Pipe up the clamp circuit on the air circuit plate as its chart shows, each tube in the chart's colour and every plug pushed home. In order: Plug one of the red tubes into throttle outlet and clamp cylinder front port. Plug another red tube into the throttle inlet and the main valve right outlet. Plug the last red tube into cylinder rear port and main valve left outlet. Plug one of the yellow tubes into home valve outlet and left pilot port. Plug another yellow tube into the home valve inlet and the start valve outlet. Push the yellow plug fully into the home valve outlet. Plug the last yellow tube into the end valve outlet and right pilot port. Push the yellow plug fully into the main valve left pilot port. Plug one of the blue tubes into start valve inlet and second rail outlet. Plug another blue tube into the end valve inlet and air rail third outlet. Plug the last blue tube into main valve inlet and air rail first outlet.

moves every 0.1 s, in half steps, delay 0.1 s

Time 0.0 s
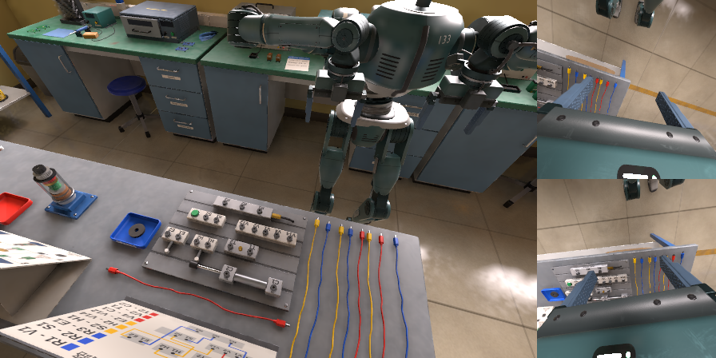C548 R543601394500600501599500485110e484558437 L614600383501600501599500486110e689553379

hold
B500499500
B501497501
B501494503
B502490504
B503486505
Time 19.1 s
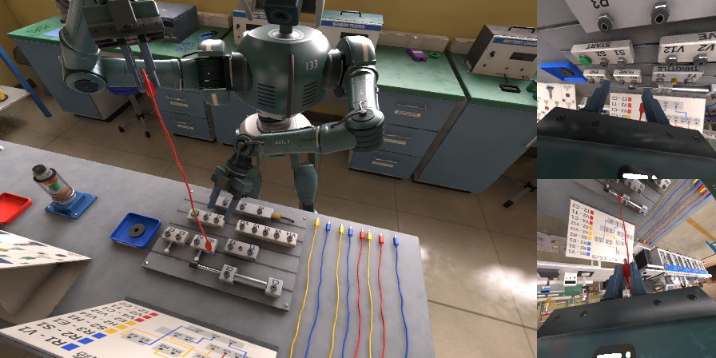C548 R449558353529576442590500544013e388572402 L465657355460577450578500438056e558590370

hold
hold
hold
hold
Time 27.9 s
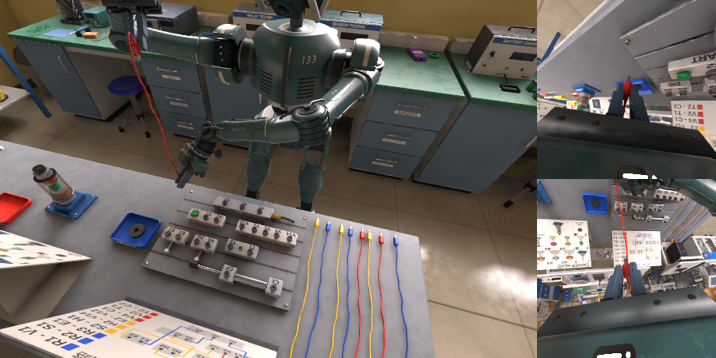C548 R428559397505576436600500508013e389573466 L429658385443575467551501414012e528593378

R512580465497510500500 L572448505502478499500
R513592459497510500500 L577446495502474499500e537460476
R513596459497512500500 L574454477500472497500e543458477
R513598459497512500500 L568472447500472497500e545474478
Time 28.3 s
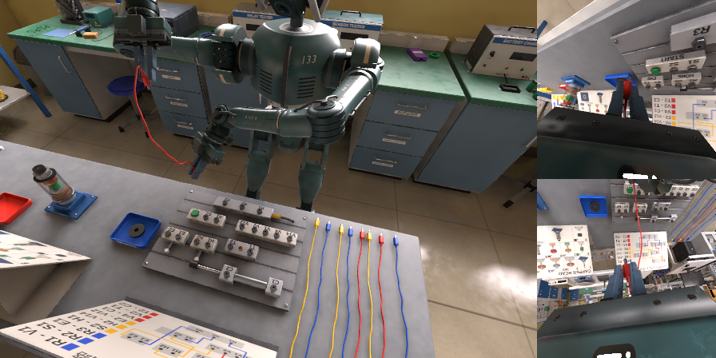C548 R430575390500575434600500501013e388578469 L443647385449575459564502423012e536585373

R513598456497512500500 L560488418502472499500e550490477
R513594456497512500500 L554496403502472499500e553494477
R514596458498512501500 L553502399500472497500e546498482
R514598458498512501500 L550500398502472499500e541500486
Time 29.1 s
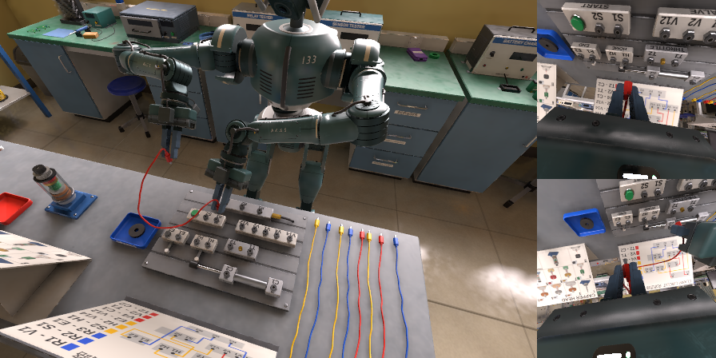C548 R436619371488573433598500482013e388589458 L469644346472577443590501457012e557581365

R512588462498510501500e514534451 L539514406500478497500
R509566471498508501500e514530461 L519530413499484498500
R504544482498506501500 L500546424500492500500
R501520492 L490552438
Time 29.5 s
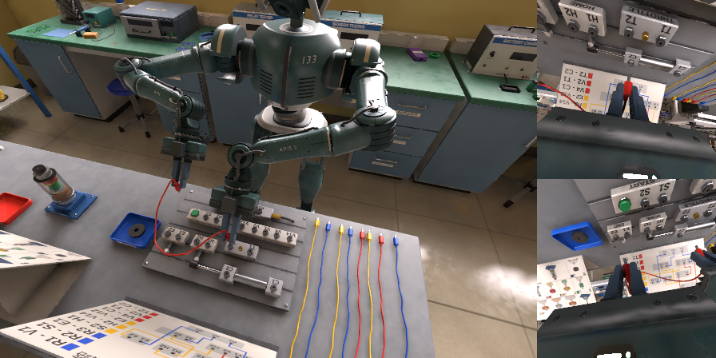C548 R439637363483572433597500475013e391596448 L476648325483578440596500472012e559585364

R500506497 L489548449498500501500
L489534466498500501500
L492520481
L495508493
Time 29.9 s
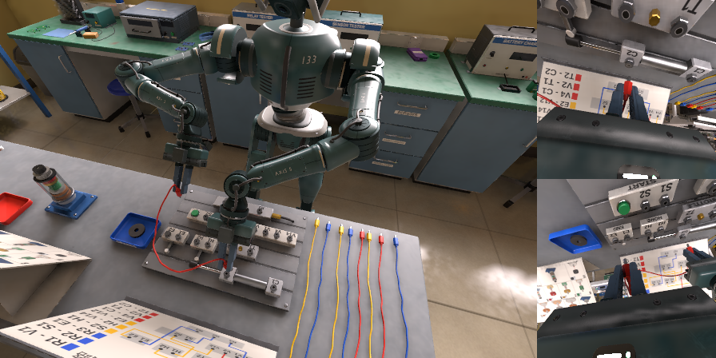C548 R439640362482572433597500474013e392598446 L475658313484578440597500474012e554593365

hold
hold
L498504501
L498508501
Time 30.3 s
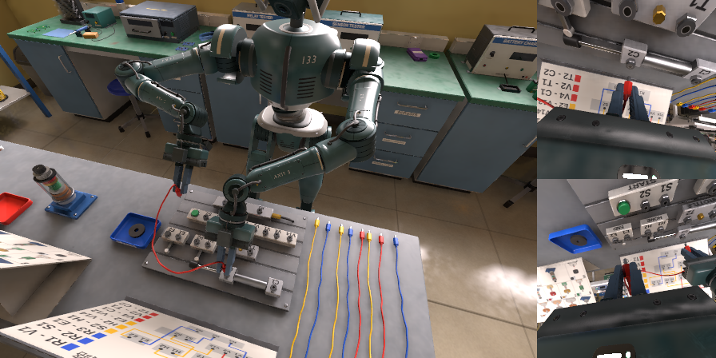C548 R439640362482572433597500474013e392598446 L474659312483578440596500474012e553594366

L498512504498500501500
L498514504e498504501
L500516503498500501500e496502501
L498514501
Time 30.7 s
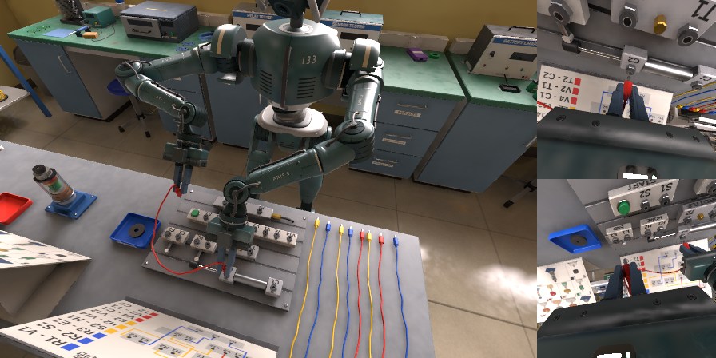C548 R439640362481572433597500474013e391598446 L474662313483578439596500474012e553595366

L500512500
L502510499
L500508500
L498510501
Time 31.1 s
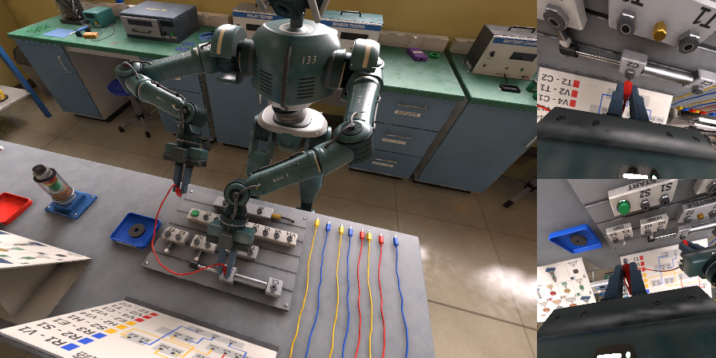C548 R439640362481571433597500474013e391598446 L474664313483577439596500474012e552596366

hold
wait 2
L498508501
L498514501
L498520501
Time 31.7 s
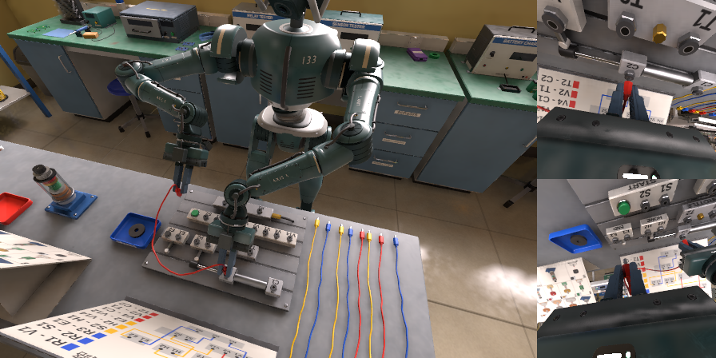C548 R439640362481572433597500474013e391598446 L474664313483577439597500474012e552596366

L500524503
L500526503
L500526503
L500514503
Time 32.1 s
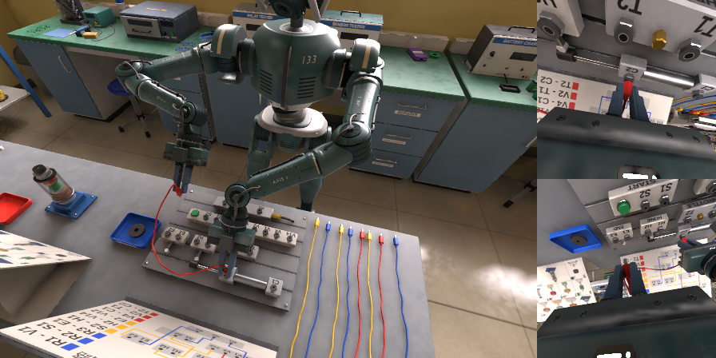C548 R439640362481571433597500474013e391598446 L474666313483576438596500474012e552598367

L498510501
L498504501
L498500501
L498498501
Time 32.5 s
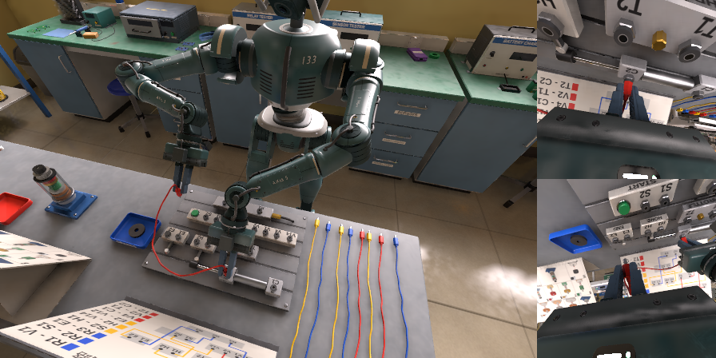C548 R439640362481572433597500474013e391598446 L474666313483577438596500474012e552598367

hold
hold
L498498501500500500511
hold
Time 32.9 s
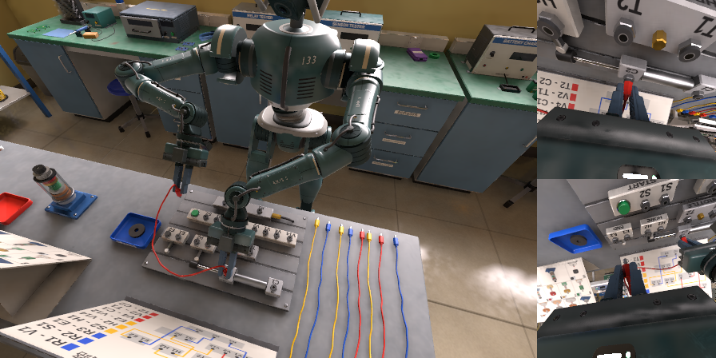C548 R439640362481572433597500474013e391598446 L474666313483577439597500474012e552598367

hold
hold
L503496500
L504488509
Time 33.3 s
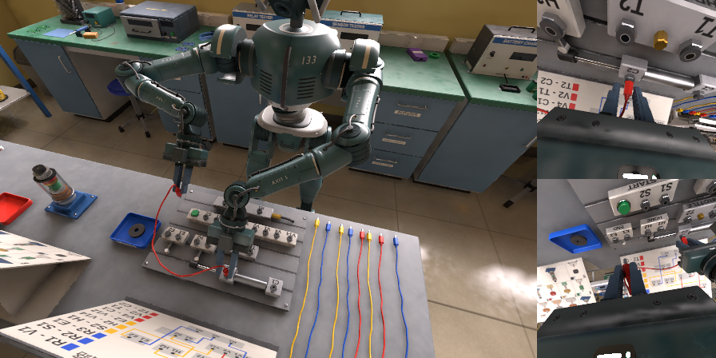C548 R439640362481572433597500474013e391598446 L474666314483577439596500474023e552598367

L506474523
L510458535504500499500e523464491
L515444548510500497500e525456490
Re500498500 L518438561518500494500e527452493
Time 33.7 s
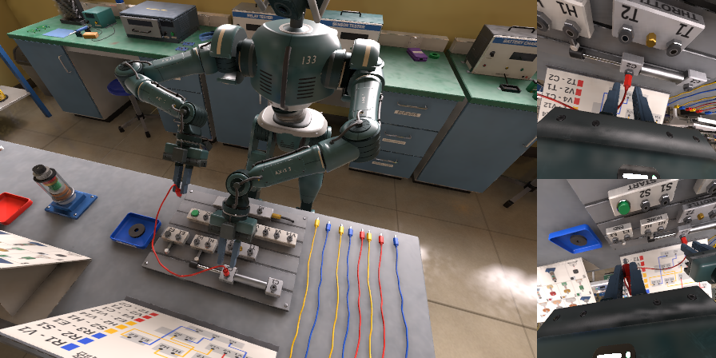C548 R439640362482572433597500474013e391598446 L476658319483579441596501474023e555593365

L528444574524500493513e530454494
L542460583527500490500
L552476591530500491500
L559486593533500491500
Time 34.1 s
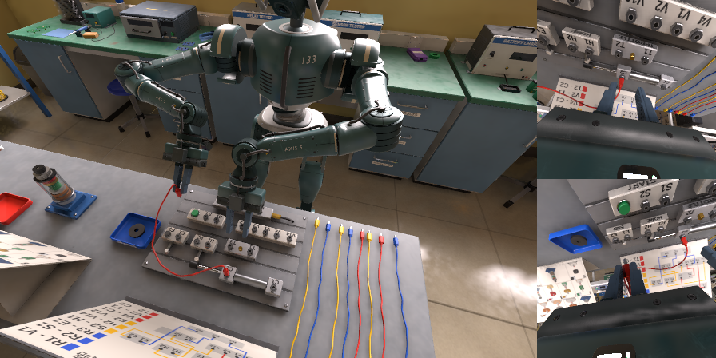C548 R439640362482572433597500474013e391597446 L483648336488589456596500474036e563584363

R507502495 L564494597535500490500e549486497
R517504490 L565494599535500490500
R535510480 L564494597532500490500
R555518471 L564494597533500491500
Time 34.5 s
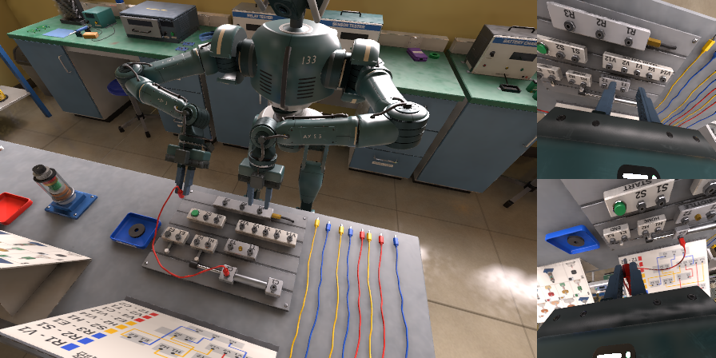C548 R442641360481572433597500474013e392598444 L497645357494598479597500474036e574581363

R571524462 L568494582535500490500
R578526457e553524419 L576494556535500490500
R581526455e557518421 L585496523533500491500
R581526455499500498500 L592496489532500490500
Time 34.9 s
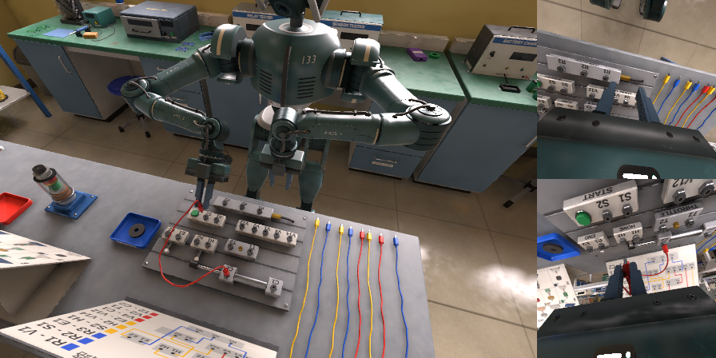C548 R457646352481572433596501474013e401603428 L513643372500600503596500474036e586582363

R575526457 L597498468532500490500e575506520
R566528458 L599498459531500492500
R548528461e548512464 L599500459530500491500
R526528464 L598508462530500491500
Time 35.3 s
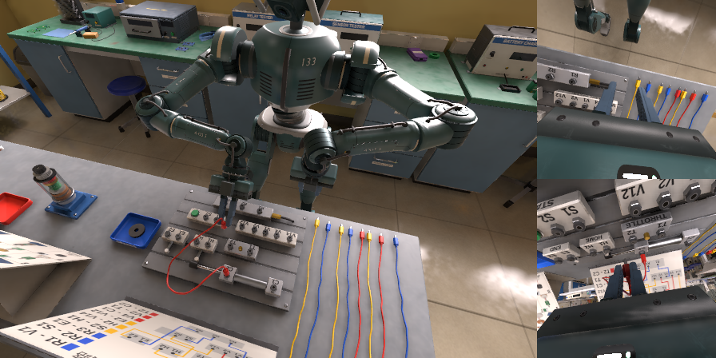C548 R473653342481572433596500473013e415609414 L534643365507596526597500474036e603585368

R509526471 L596520466529500492500
R501520480 L597530471529500492500
R496510488 L596532473529502492500
L594532473527502490500
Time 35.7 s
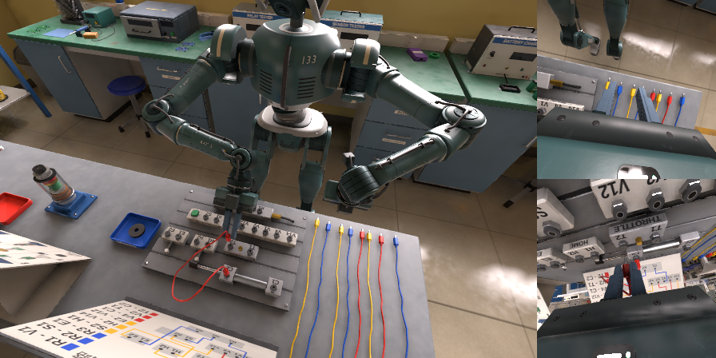C548 R475657336482572433596500474013e421610410 L556648358512587547597501474036e612588372

L595534472527500490500e505518504
L594534473529500492500e491500494
L589536474527500490500e480496489
L580538475523502491500e472510485
